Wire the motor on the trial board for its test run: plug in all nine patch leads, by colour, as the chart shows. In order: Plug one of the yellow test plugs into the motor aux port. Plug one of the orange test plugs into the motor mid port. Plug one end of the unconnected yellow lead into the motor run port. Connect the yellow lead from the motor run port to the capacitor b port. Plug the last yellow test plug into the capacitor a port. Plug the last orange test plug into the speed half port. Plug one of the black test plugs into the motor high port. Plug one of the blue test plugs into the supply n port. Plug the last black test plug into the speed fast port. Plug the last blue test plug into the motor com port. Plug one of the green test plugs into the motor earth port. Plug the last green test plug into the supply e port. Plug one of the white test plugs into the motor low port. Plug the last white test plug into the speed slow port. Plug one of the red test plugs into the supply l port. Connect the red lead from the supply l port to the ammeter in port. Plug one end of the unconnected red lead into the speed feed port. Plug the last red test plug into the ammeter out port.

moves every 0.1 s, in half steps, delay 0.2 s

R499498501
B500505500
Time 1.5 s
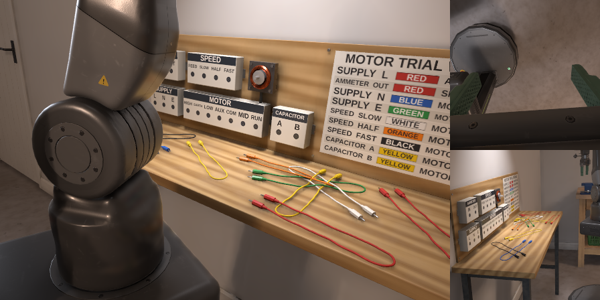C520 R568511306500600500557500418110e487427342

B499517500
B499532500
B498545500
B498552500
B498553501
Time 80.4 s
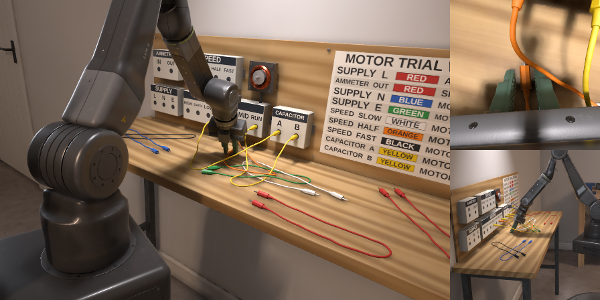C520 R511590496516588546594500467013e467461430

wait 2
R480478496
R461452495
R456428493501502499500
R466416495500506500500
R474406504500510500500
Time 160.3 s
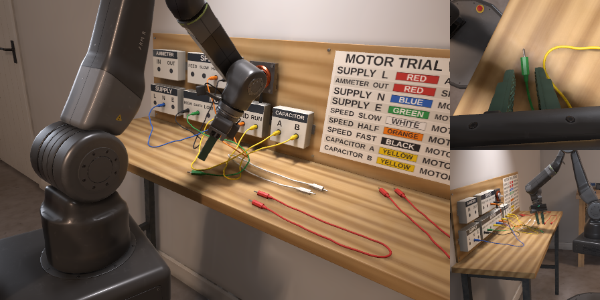C520 R490579450453588505511500599024e470454412

R486538499
R490520498
hold
hold
R499500499500500500477
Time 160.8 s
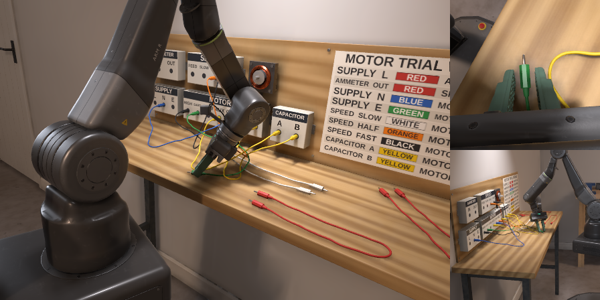C520 R486590451443582506511500599024e479461421

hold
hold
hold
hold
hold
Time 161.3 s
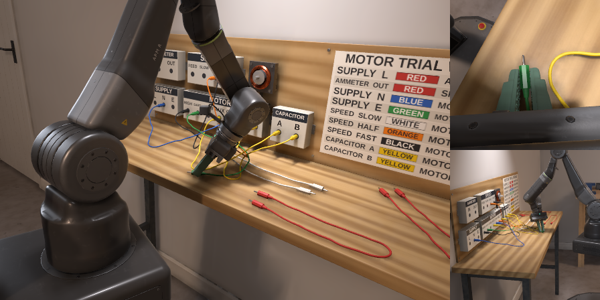C520 R486590451443582506511500599012e479461421

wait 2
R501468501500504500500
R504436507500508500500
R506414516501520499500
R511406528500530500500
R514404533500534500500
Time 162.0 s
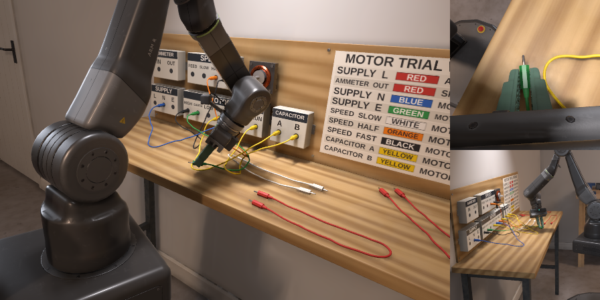C520 R487581452444582509516500599012e476457417

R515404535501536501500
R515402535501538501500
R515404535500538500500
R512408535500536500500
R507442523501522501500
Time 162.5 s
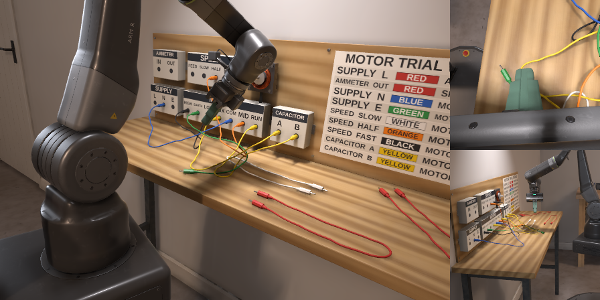C520 R491554462450582528548500588000e463449401

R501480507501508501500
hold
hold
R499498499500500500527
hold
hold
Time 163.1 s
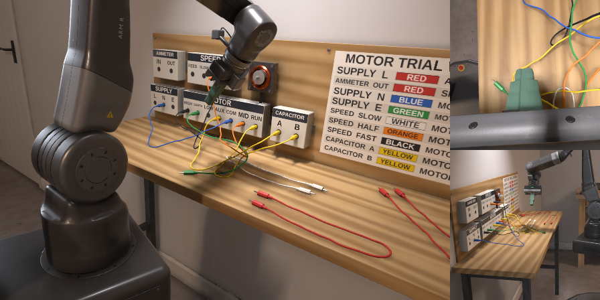C520 R492544466455582535560500580000e457446394

hold
hold
hold
hold
hold
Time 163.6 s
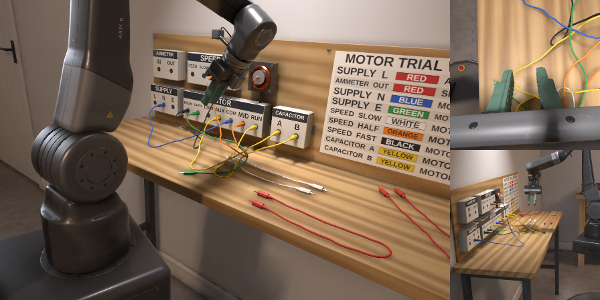C520 R492543466455582534560500580027e457446394

R496512493497492497497
R494524487496482493500
R491532481495474491500
R490536477495470491500
R490538477495470488500
R490540477495470488500
R490538477495468488500
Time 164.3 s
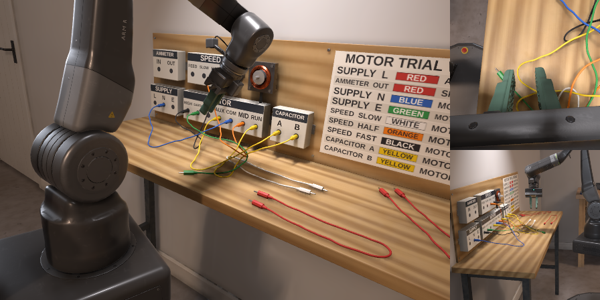C520 R491550462454586523545500589024e459447397

R490538477496468487500
R491540478498468489500
R491540478498470489500
R491538478499470487500
R491536478499470487500
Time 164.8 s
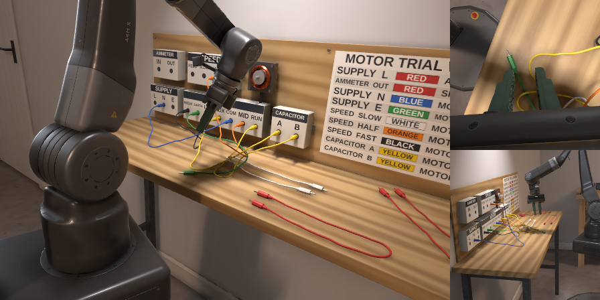C520 R488561456460591507516500599024e460448402

R492530483501474489500
R495522488500482492500
R498512491499490496500
hold
hold
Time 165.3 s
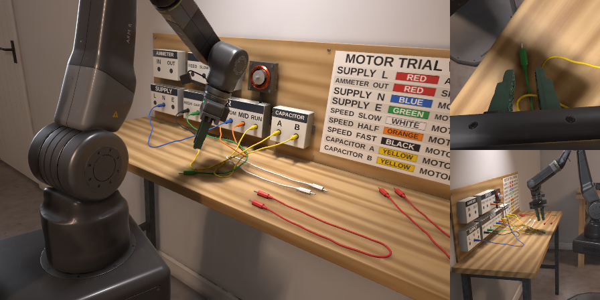C520 R486571451469595497491500600024e459449405

hold
R496512498500500508500
R493526498500500518500
R492536500499500525500
R489540499497498530500
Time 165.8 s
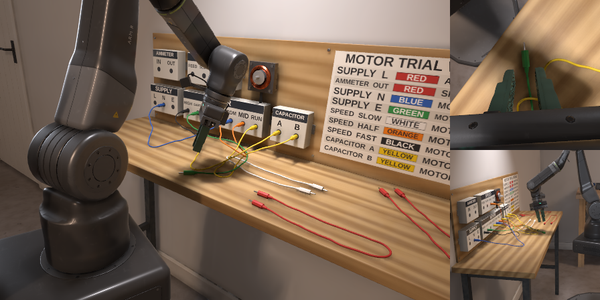C520 R485573451465594496489500599024e460450407

R486546496497498527500
R485550495497500521500
R483546496498500513500
R485536498
R489520497
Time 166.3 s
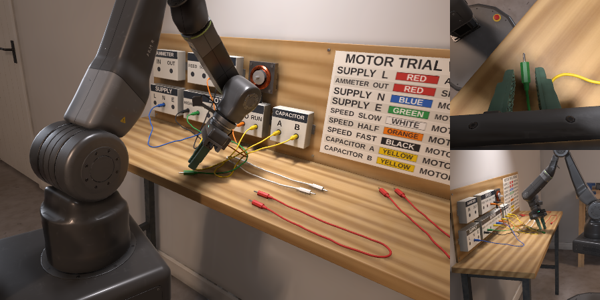C520 R482586451444583493489500599024e473458421

hold
hold
R501498499503500500476
hold
R499498499500500500500
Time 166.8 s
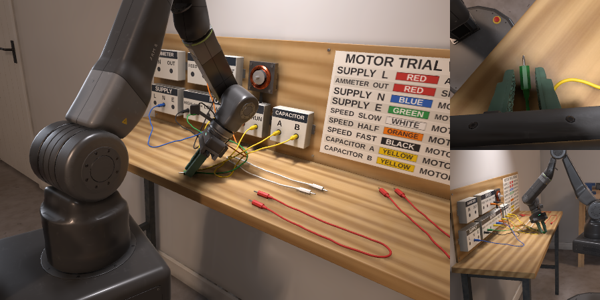C520 R480589450444582493488500599024e475461425

hold
hold
R500500497
hold
hold
R500468500500504500500
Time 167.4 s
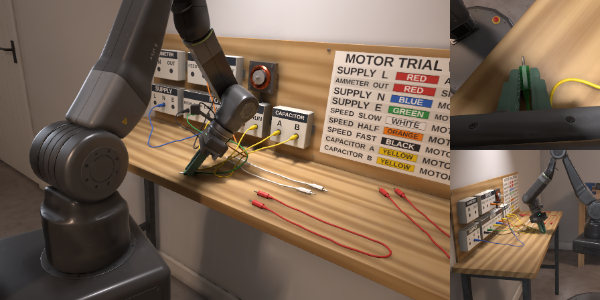C520 R480589450444582494488500599011e475461424

R499436501500510500500
R497418505500522500500
R495414510500532500500
R495414512500536500500
R496414514501536501500
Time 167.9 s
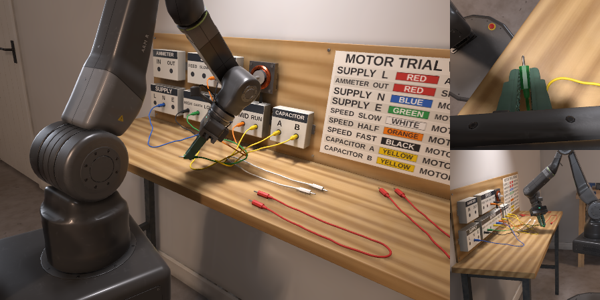C520 R480576452444583501501500600011e470455415

R495418515500538503500
R495422518499538501500
R490430525500536500500
R487440530501536501500
R482454540501538501500
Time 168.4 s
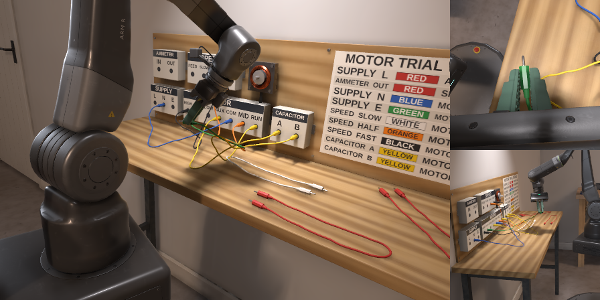C520 R479553456447583520536500593011e457447396

R479464551500538500500
R473474559500538500500
R469484565500538500500
R466494570501538501500
R463498576503538500500
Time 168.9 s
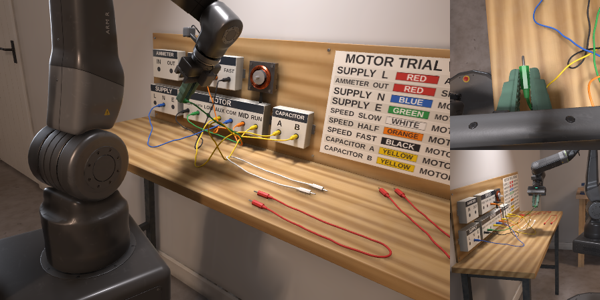C520 R473543470458583537567500574011e448445387

R465498577501538499500
R465500577500538500500
R466502576500538500500
R469504576501538499500
R472508576501538499500
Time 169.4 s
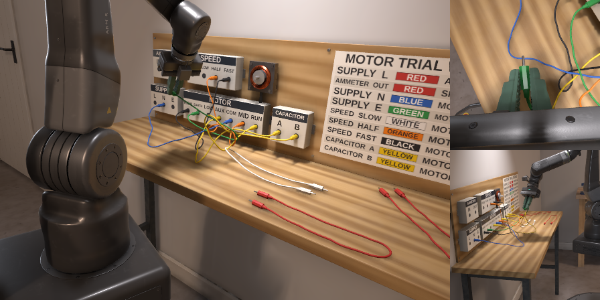C520 R463542491474583550589500546011e446445389

R474510576503538500500
R477514577503538500500
R480518577500538500500
R481520578500538500500
R484524578501538499500
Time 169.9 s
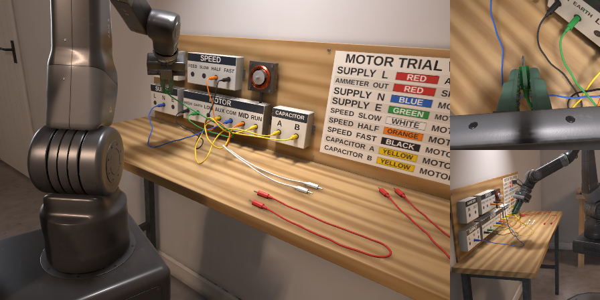C520 R456545513494582556599500511011e443447401

R486524577501536499500
R487526576503536500500
R487526576503538500500
R487526576501538499500
R489524574501538499500
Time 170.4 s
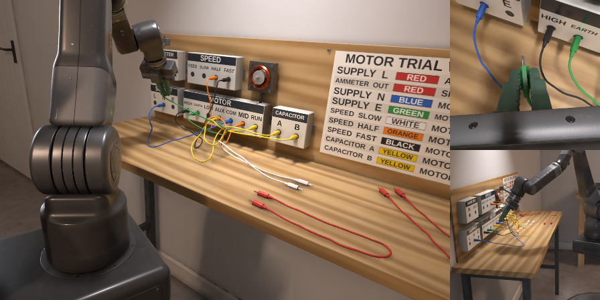C520 R452552534514582555597500476011e438454422

R487526573501538501500
R488536567501536501500
R488546559501530499500
R494552538501518499500
R499552514501508501500
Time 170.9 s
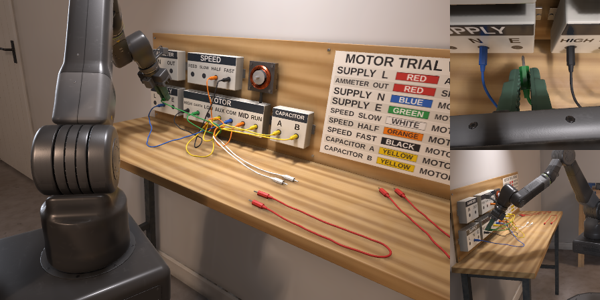C520 R448561555532582547583500444011e431468444

R501530501
hold
R500498497
hold
hold
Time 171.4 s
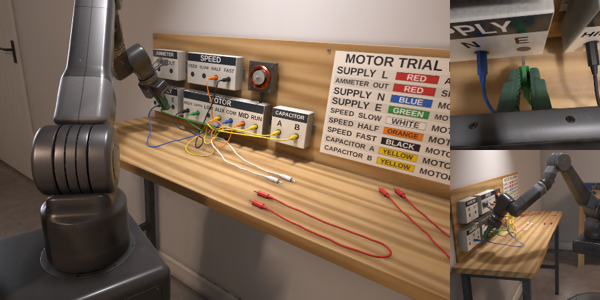C520 R448570558535582545579500439011e429476452

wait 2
R505498503499504501500
R509498508496506504500
R509498510
R509498510
R511500512
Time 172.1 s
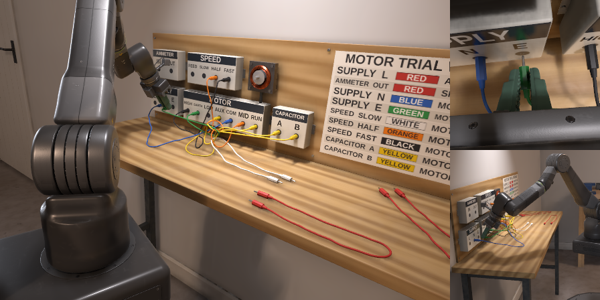C520 R449570560534584542578500437011e429477454

R513500515
R515500519
R515500519
R508500509
R500500497
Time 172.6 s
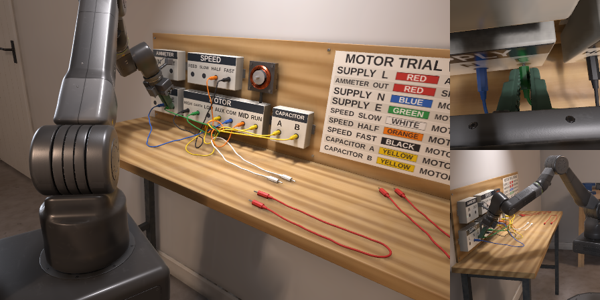C520 R452570563534584541578500437011e430480456

R499500496
hold
hold
R500500497500502500516
hold
hold
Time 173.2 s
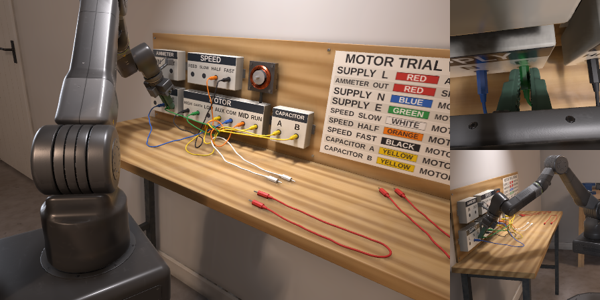C520 R452570563534584543578500437011e430479456

hold
R500496497500500500500
hold
hold
hold
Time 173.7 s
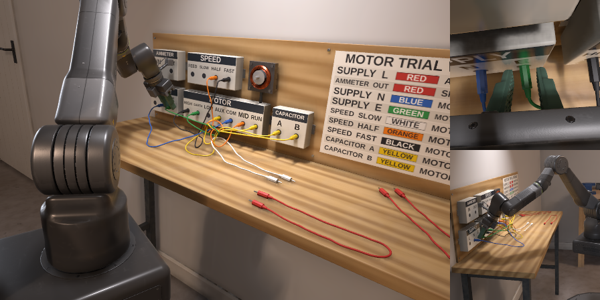C520 R452570562534584542577500437027e430479456

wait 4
R490472482500500500497
R481450461500502500500
R484450431500512500500
R494466406500522500500
R499476391500526500500
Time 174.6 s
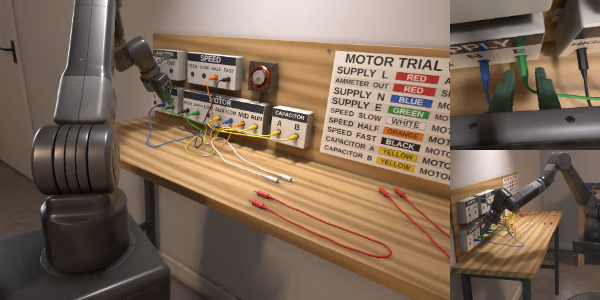C520 R449563557535584542576500435024e429475451

R501480387500528500500
R502482388500528500500
R503484387499528499500
R505484386499528499500
R512484387500530500500
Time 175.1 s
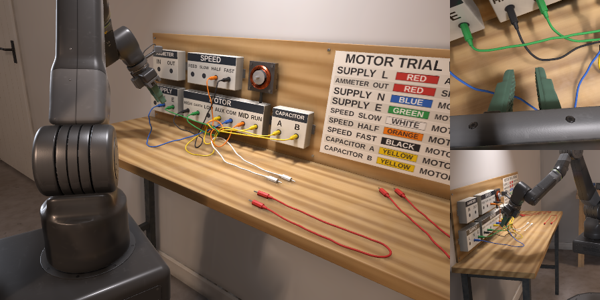C520 R449557527544583533558501419024e429461433

R527486390500532500500
R546488395499532499500
R563492406497530500500
R577496415499530501500
R584498423500530500500
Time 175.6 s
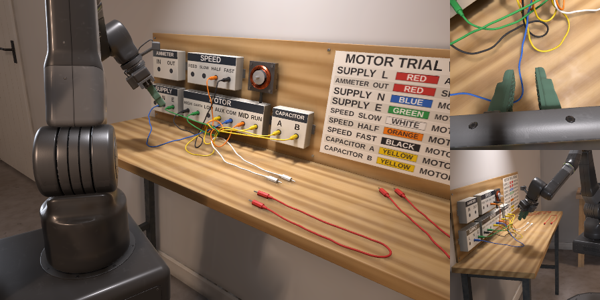C520 R456553498553583519533501406024e432451415

R586500426499530499500
R588500427499528499500
R589498428499528499500
R590498427499528499500
R588500427499528499500
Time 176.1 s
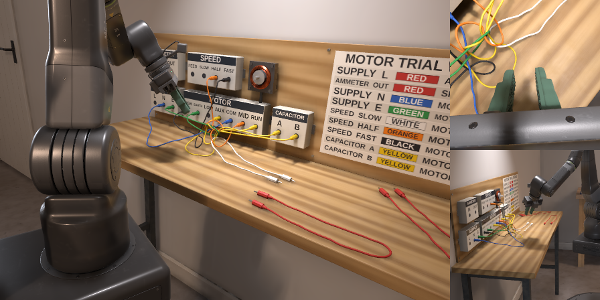C520 R479553477556583504506500400024e439448405

R588500427501528499500
R587498430501528499500
R588498427499528499500
R586500428499528499500
R589504431499530499500
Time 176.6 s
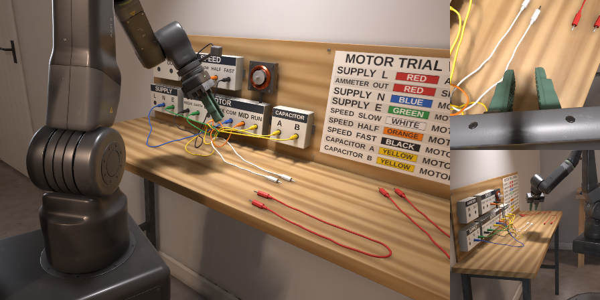C520 R503553457555583489480500402024e446446399

R590514438499532499500
R585538457499534499500
R575562479500536497500
R559580506500534497500
R543590524499530499500
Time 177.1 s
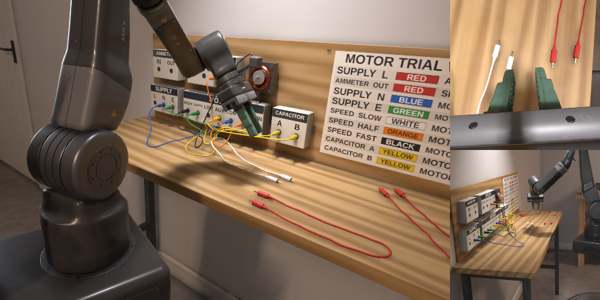C520 R526559442549583473451500413024e455448403

R528580528499524499500
R520562522499518499500
R509532510
hold
R499498499
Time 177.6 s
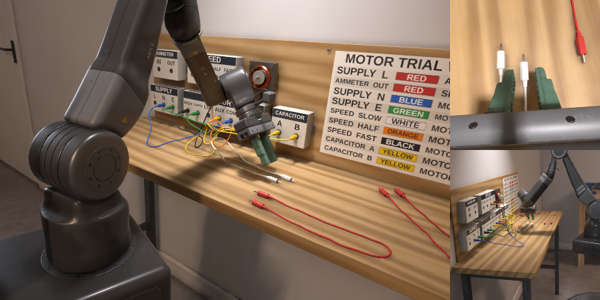C520 R536580447542582460432499426024e471460426

hold
hold
hold
R505520493501502499500
R509540489
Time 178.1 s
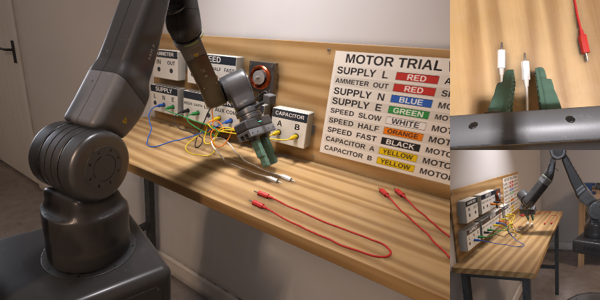C520 R536580447542582461432500426024e472461428

R511544488
R509534489
R505520493
hold
hold
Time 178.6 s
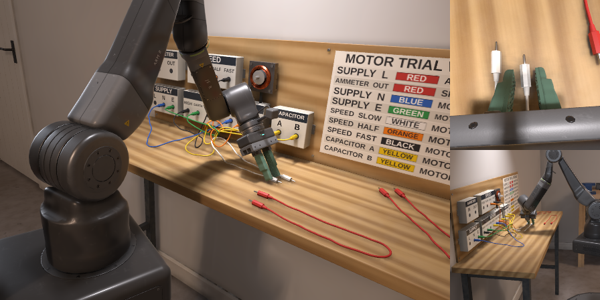C520 R538589445542582461432500427024e477466432

R500498497501500501476
hold
hold
hold
hold
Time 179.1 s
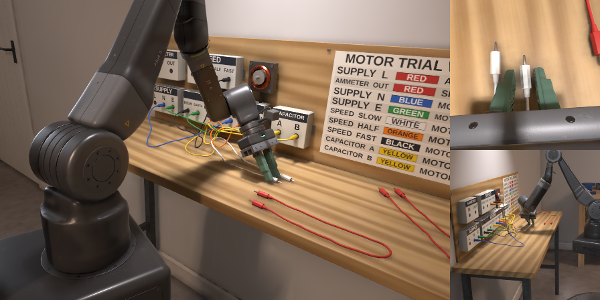C520 R539589445542582461432500427013e478466432

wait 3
R499468499
R499436499
R497418497
R499412499499498499500
R498402504499488499500
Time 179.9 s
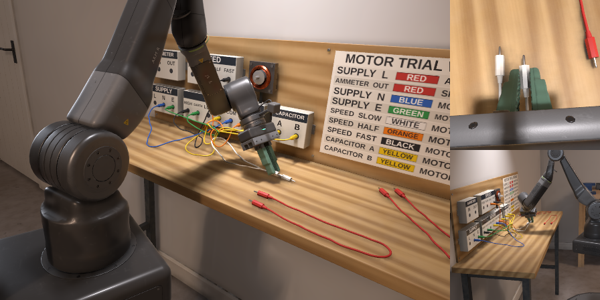C520 R539583445542582462432500427012e475462428

R497396508500478500500
R495392510500472500500
R494392511500468500500
R488394519500466500500
R481400527500466500500
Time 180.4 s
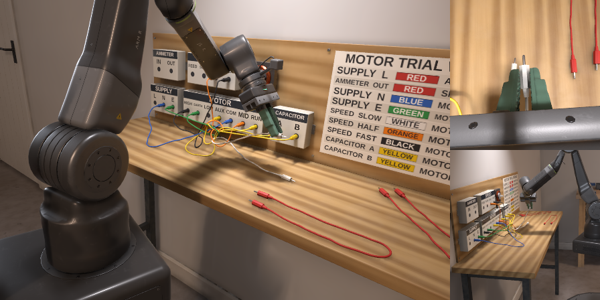C520 R538556447547582468443501418012e463452411

R466420543500464500500
R453442558500464500500
R439466570500464500500
R430484578500466500500
R426494582500466500500
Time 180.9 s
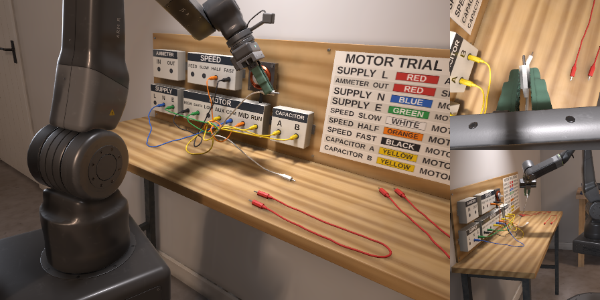C520 R530532457555582486474500403012e452446397

R425500584501466501500
R425502584501468501500
R425502584501468501500
R425502584501468501500
R425500584501468501500
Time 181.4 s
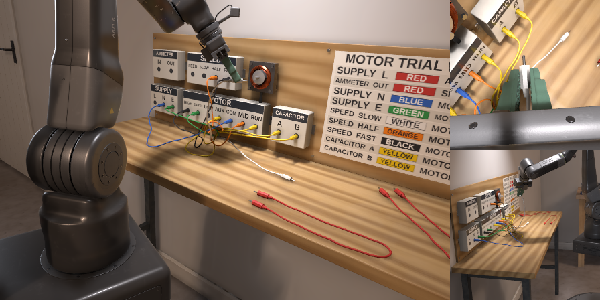C520 R510529480557582504506500400012e447446399

R425500584500468500500
R425504584500468500500
R430514581501466501500
R440526580501462501500
R461548573501462501500
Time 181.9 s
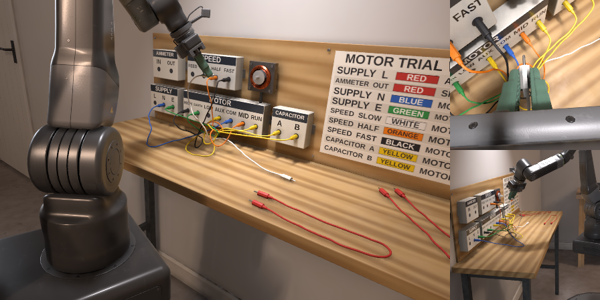C520 R489530504554582520536499407012e443449408

R481570563501462501500
R503588551501464501500
R518596541501466501500
R521598532503470500500
R521594527501476499500
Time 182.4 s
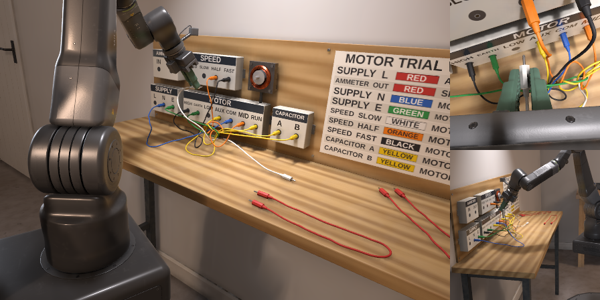C520 R480545523543582537566500425012e442454421

R516582518500486500500
R512564508501494501500
R507534502501498501500
hold
hold
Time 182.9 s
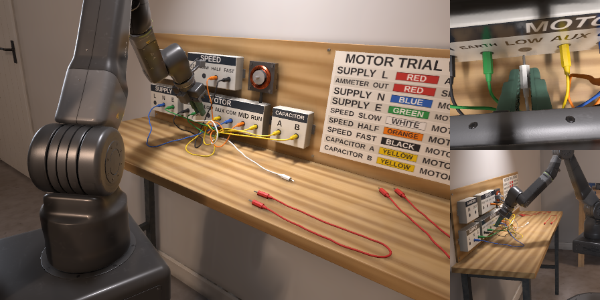C520 R484568530535582545579500438012e447461436

hold
hold
R503500500500498500500
R507500505
R509498508
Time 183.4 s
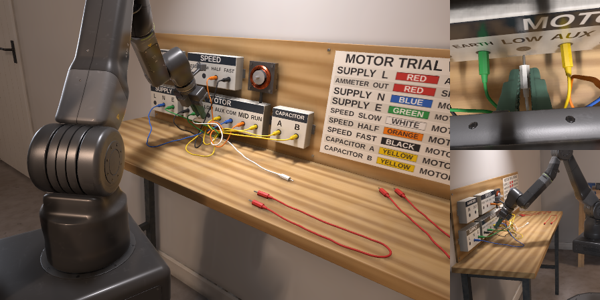C520 R485570530535582545579500439012e447462436

R509498510
R511498512
R513498515
R516498518500500500500
R515498516
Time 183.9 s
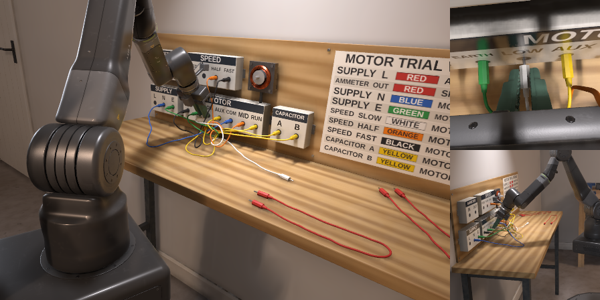C520 R487570533534583545579500439012e448463438

R508498509
R499498496
R497498494
R497498494
hold
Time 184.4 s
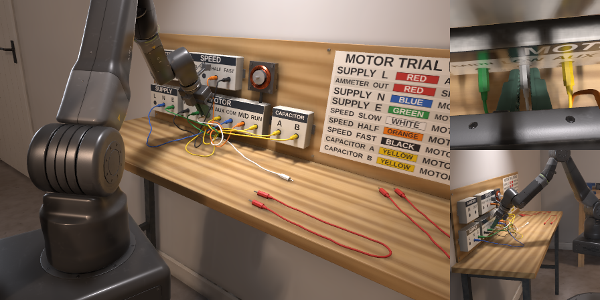C520 R488570534534583545580500439012e448464439

hold
R499498496500500500515
hold
hold
hold
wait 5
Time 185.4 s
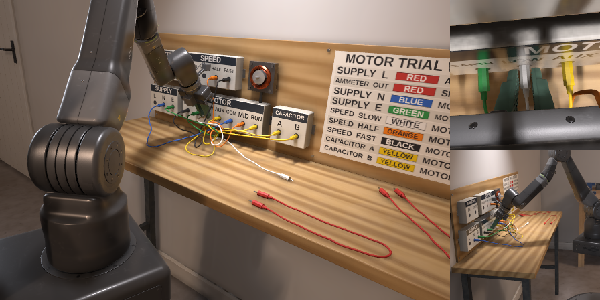C520 R488570534534582545580500439025e449464439

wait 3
R490472482500500500497
R478444469500504500500
R474420462500514500500
R475408460500522500500
R477400459500528500500
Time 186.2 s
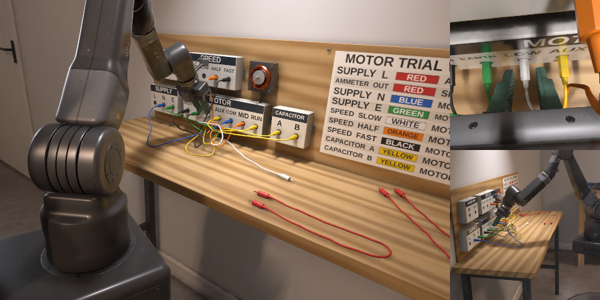C520 R486564531535582545579500438024e447460434

R481400455497534500500
R494408449497536500500
R513420440500538500500
R539442430500538500500
R561464424500538500500
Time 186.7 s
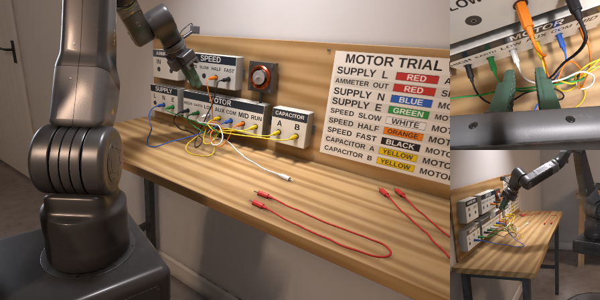C520 R481538519546583533559500420024e442452417

R575484422500536500500
R584494420499534499500
R588498421499534499500
R586498423500534500500
R585500421500532500500
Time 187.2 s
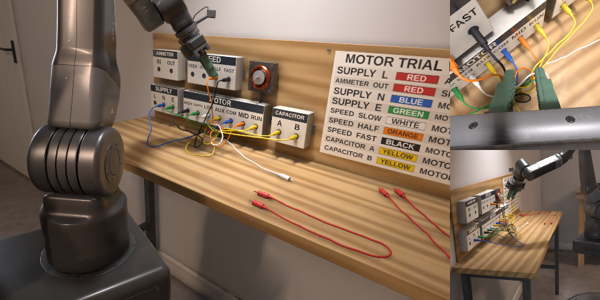C520 R497530499554582516529500404024e445448407

R585500421499532499500
R584498423499532499500
R584498423499534499500
R584502423499534499500
R581510425499534499500
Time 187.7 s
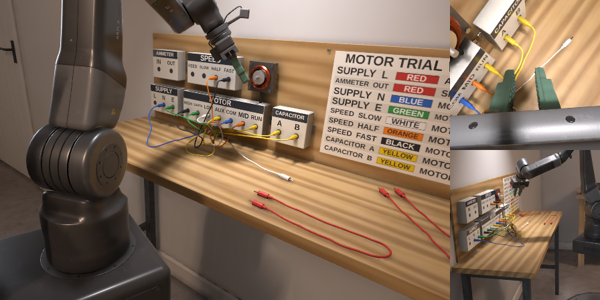C520 R520530478556583499498500400024e450447402

R572528430499536499500
R560550441500538500500
R541576456500538500500
R524594470499536499500
R512602481499534499500
